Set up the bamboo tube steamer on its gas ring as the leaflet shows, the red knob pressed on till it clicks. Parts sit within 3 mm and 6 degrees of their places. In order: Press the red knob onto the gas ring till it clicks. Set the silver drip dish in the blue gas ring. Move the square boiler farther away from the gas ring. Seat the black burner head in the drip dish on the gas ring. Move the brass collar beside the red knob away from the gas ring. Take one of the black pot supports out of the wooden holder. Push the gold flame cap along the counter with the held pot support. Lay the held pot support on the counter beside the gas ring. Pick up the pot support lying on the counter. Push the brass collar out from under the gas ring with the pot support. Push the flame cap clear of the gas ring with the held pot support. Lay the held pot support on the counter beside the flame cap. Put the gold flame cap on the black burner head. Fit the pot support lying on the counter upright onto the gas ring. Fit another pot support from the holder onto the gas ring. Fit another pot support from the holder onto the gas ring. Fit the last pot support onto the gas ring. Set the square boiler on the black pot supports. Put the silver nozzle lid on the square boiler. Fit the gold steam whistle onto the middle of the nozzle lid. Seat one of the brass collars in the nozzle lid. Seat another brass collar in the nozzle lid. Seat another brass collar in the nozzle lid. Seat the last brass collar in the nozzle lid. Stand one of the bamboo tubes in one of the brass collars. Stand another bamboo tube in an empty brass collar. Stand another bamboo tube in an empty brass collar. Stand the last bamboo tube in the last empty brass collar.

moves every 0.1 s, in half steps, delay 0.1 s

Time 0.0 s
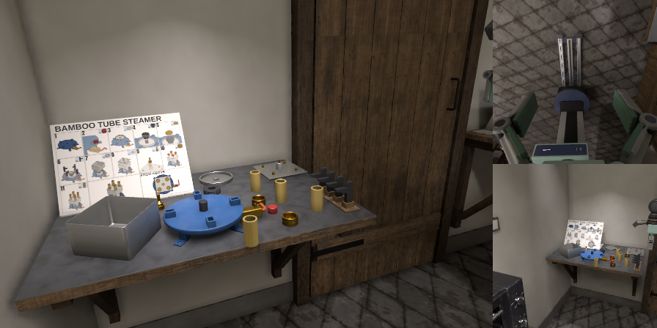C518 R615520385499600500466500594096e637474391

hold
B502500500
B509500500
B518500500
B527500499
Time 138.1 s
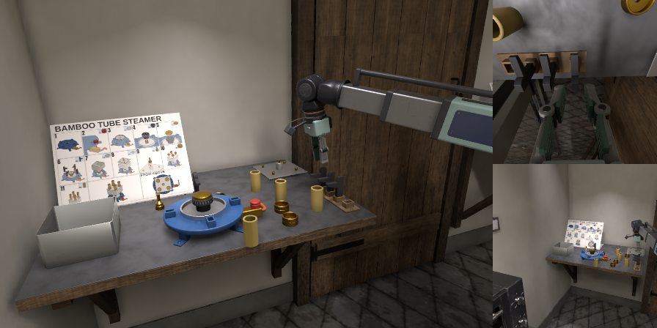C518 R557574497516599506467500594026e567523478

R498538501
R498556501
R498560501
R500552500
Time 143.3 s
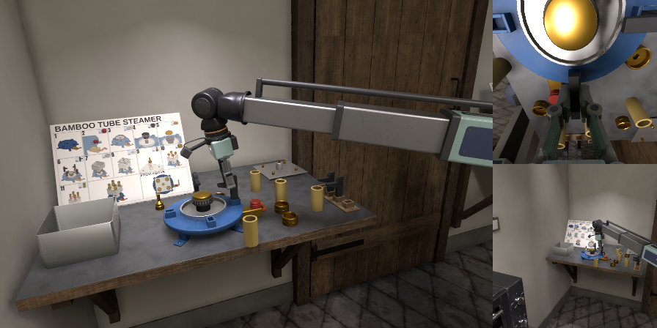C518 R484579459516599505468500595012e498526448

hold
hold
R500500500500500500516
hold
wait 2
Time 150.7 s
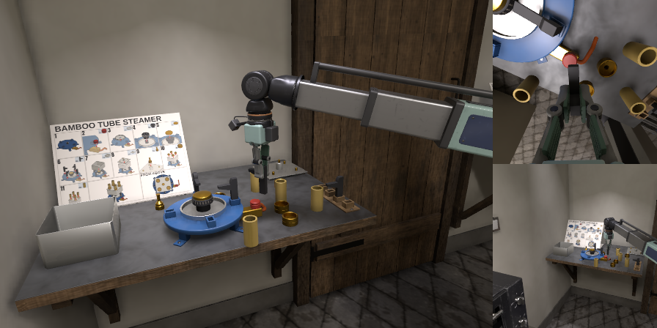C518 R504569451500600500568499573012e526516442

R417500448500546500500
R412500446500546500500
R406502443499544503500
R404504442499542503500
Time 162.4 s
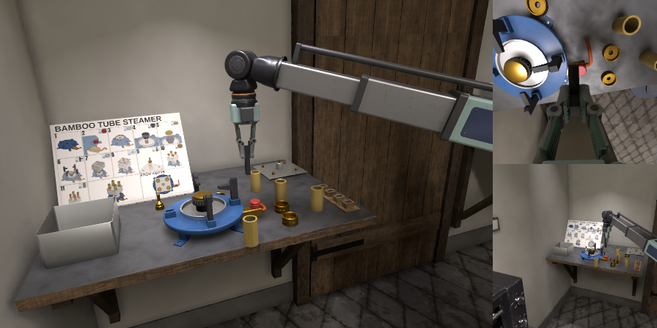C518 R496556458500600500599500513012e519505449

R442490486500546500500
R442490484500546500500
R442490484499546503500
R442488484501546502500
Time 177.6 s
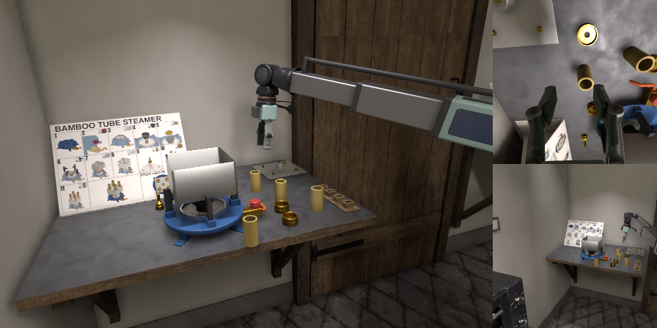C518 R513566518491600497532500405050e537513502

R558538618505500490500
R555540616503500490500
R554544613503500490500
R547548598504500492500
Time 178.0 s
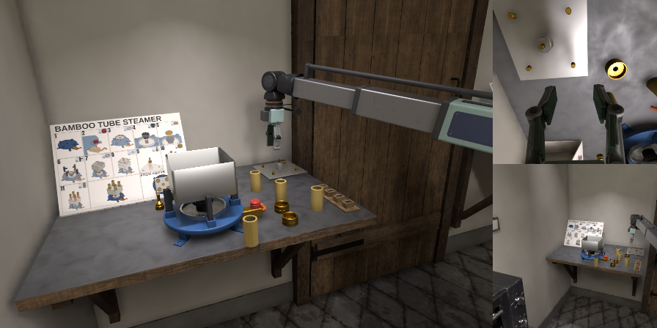C518 R524574541497600499532500405050e543520524

R538548580502500495500
R526544552
R517538530501500497500
R506524513
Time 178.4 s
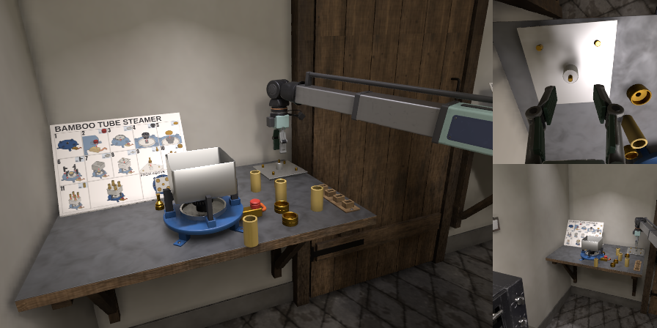C518 R530582552500600499532500405050e546527534

R501510504
hold
hold
hold
R494512502500502500500
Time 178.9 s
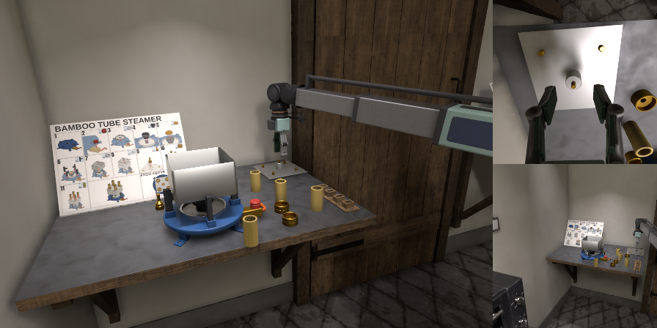C518 R530583553500600500532500405050e546529534

R490526501
R490542501500502500500
R494550500
R500552500
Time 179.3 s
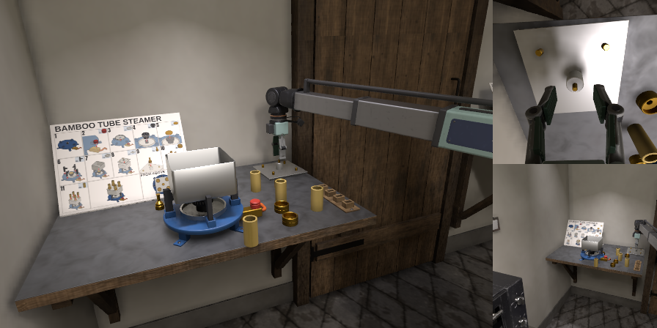C518 R529589553500600500531500405050e545534534

R500550500
R500542500
R500530500
R500516500
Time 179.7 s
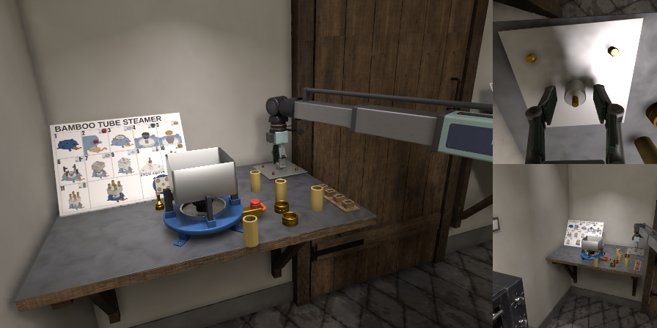C518 R528597553500600500531500405050e545541534

hold
hold
R500500500500500500460
R500500500500500500460
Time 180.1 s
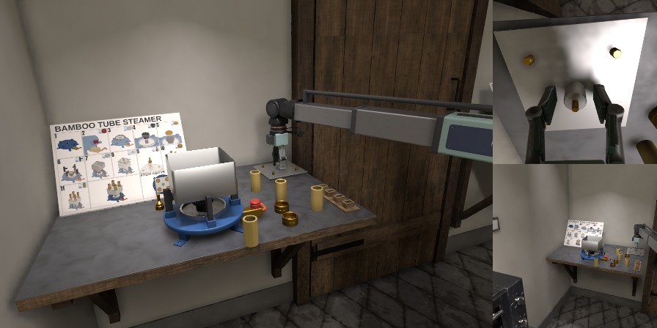C518 R529598553500600500531500405050e545541534

R500500500500500500460
R500500500500500500465
hold
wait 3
R500480500
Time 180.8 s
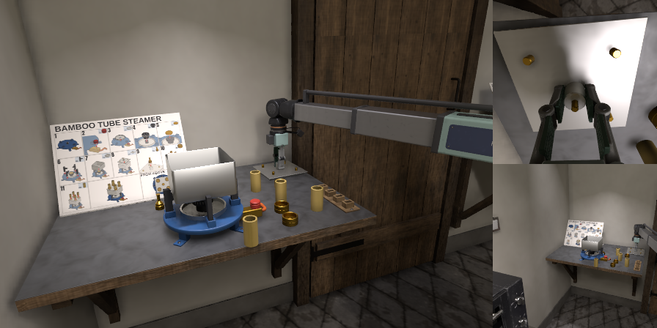C518 R529598553500600500531500405027e545541534

R500456500
R499418498
R498390494
R494372489
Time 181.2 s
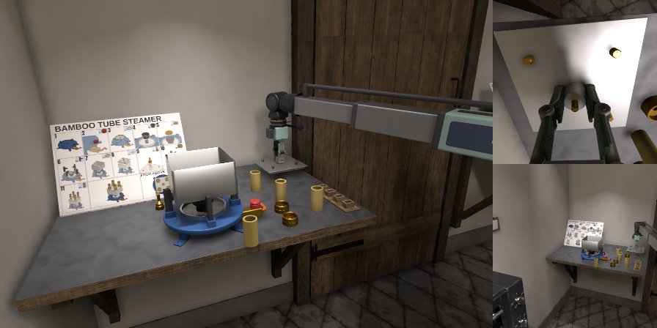C518 R528589553500600500531500405027e545536534

R490364484500502500500
R485366475
R478370465
R467382448
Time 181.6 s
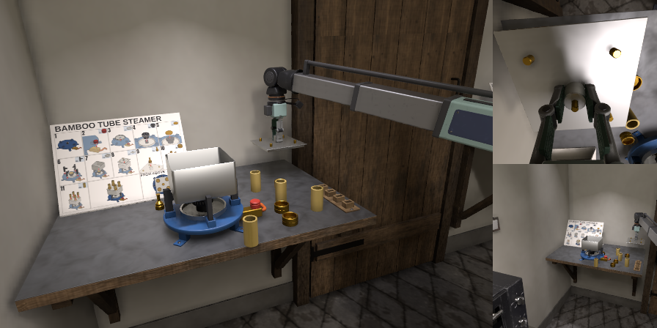C518 R527566550500600500531500405027e544516532

R457396430
R443422410
R437448397
R429470387
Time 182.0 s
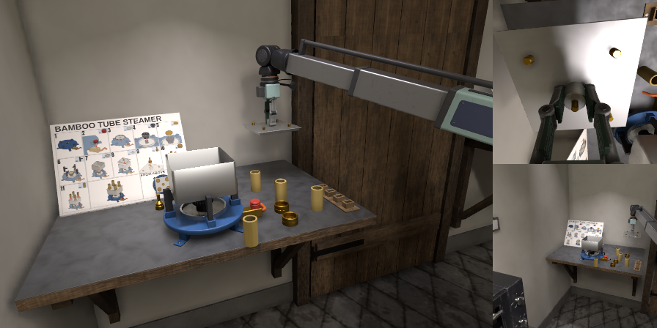C518 R517548535500600500531500405027e535498518

R429482385500502500500
R428484383
R428486383
R428486383
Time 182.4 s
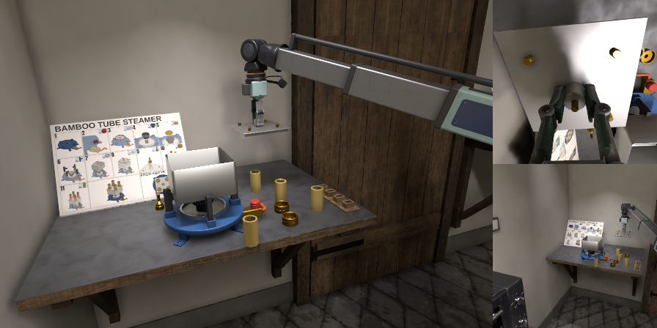C518 R505546515500600500530500404027e524495500

R426488384
R426488384
R426488384
R428486383498502501500
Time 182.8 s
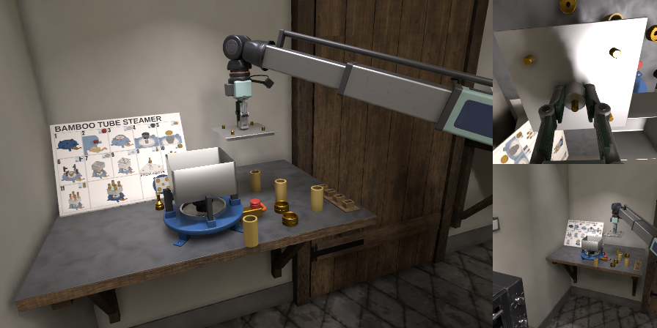C518 R492544494500600500530500404027e512494482

R428486383
R428486383
R426488384
R428490383
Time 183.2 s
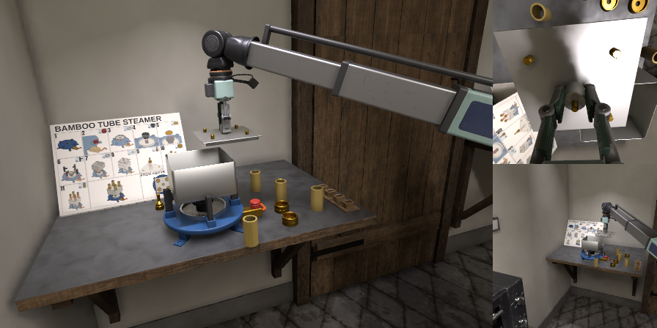C518 R481542477500600500529500404027e504492469

R429494387
R438506399
R448516416
R466526444
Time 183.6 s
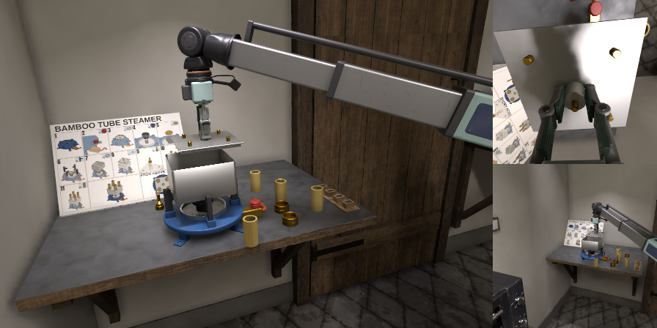C518 R468543456500600500529500404027e490492449

R481530470
R494522489
hold
hold
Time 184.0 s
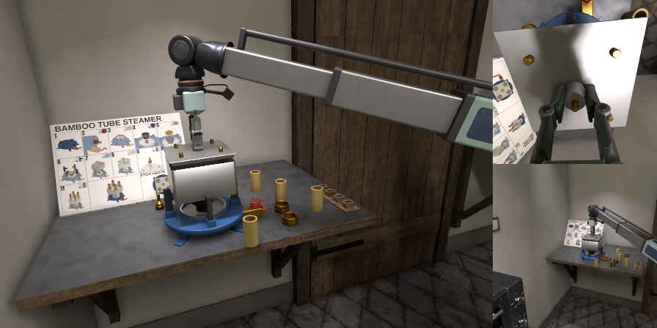C518 R465547452500600500529500404027e488496445

R500498500
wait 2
R500506500
R501516502500502500500
R501522502
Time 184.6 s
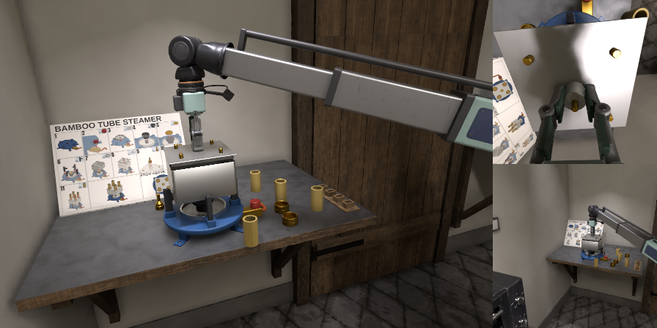C518 R465548452500600500529500404027e488497446

R501522502
R500514500
hold
hold
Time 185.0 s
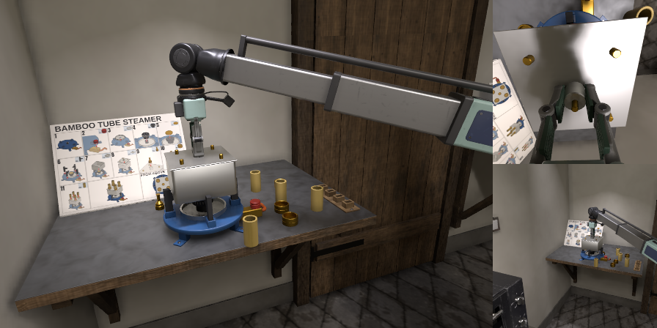C518 R465551452500600500528500404027e488500446

hold
R500500500500500500517
hold
hold
hold
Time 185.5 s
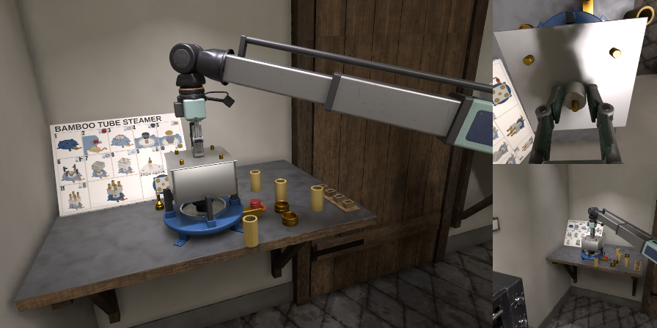C518 R465551452500600500528500404042e488500446

R500490500
R500472500
R498448501
R497430503
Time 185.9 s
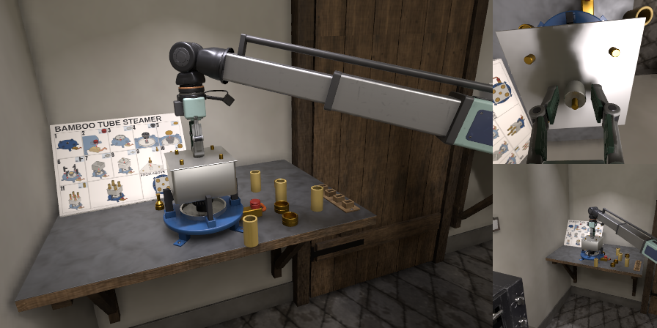C518 R465548452500600500528500404044e488496446

R478430516
R445442538501500502500
R415466559499500504500
R396486572498500507500
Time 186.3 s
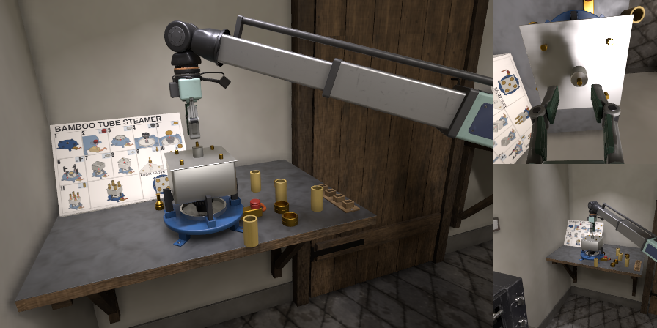C518 R460537456499600500528500404044e481487451

R393506575498500507492
R392524573498500507500
R399550569498500507500
R413576562499500509500
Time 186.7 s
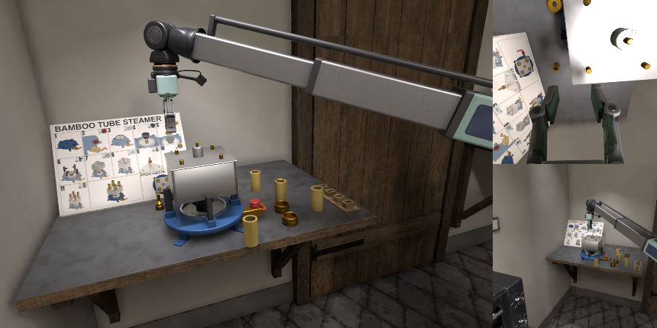C518 R444538467496600499528500404043e469487460

R432598547497500510500
R448616535499500509500
R464624525498500507500
R476630517500500506500
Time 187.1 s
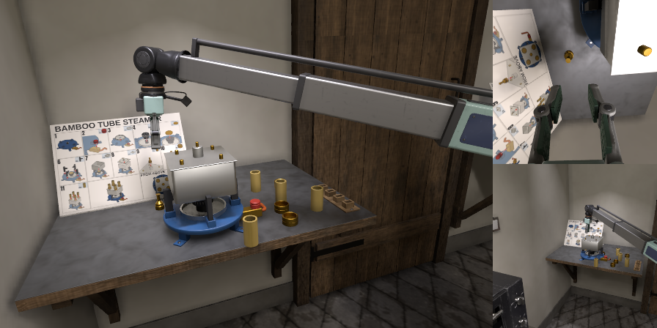C518 R429556477491600497528500404036e457506471

R485624512499500504500
R491610505
R495586504
R498564501
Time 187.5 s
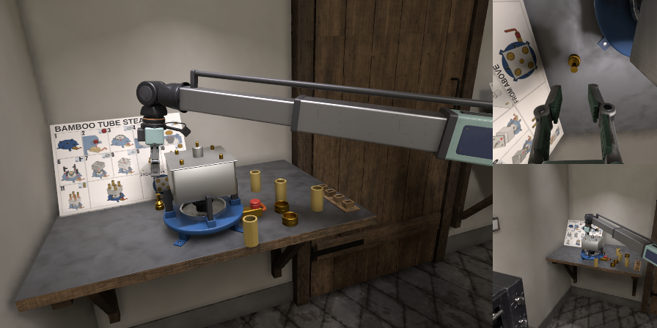C518 R427577479489599497528500404036e456524472

R500540500
hold
R500508500
hold
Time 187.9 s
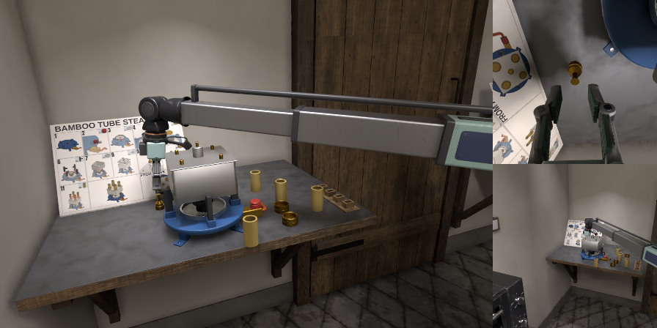C518 R427583479489599497528500404036e456529472

hold
R500512500
R500524500
R500536500
R500536500
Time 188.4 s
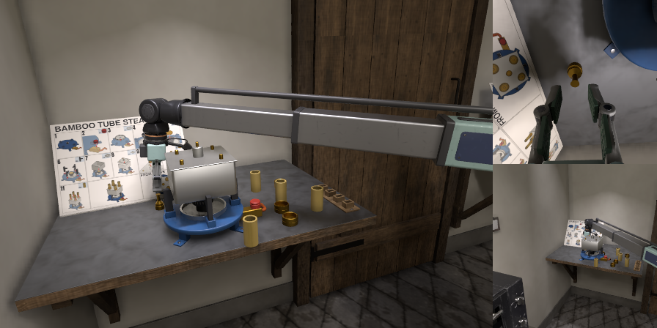C518 R427586479489599497528500404036e456532472

R500532500
R500524500
R500516500
hold
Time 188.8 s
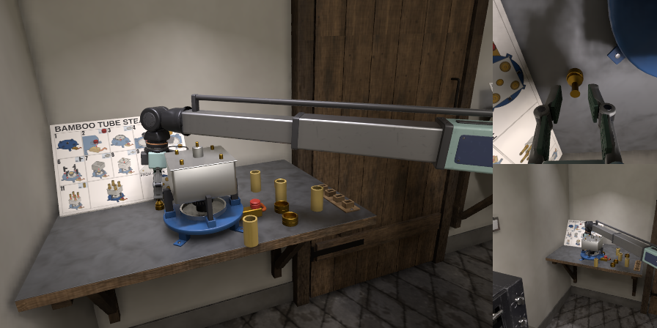C518 R427591479489599497528500404036e456536472

hold
R500500500498500501464
hold
hold
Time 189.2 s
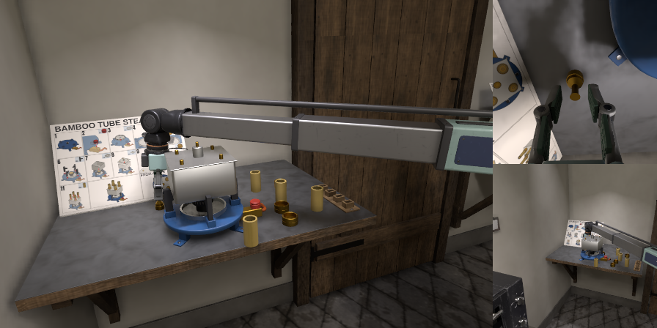C518 R427592479489599496528500404036e456536472

hold
hold
hold
hold
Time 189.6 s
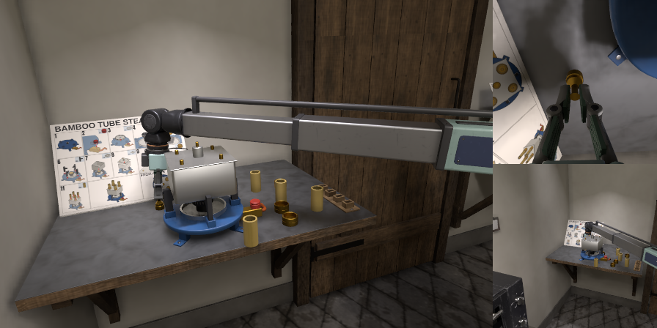C518 R427592479489599496528499404012e456536472

hold
R500480500
R500458500
R502424499
R504400499
R507380496
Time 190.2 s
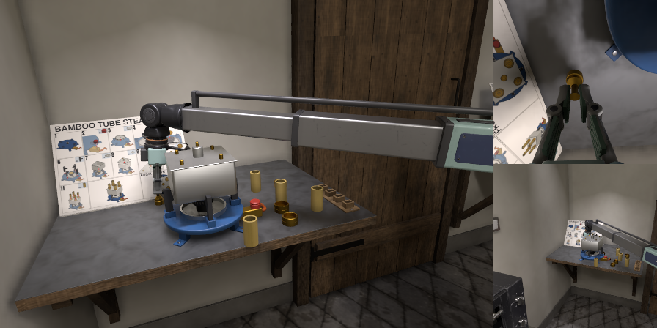C518 R427584479488599496528499404012e457527472

R512372492
R517370488
R524372483
R535374478
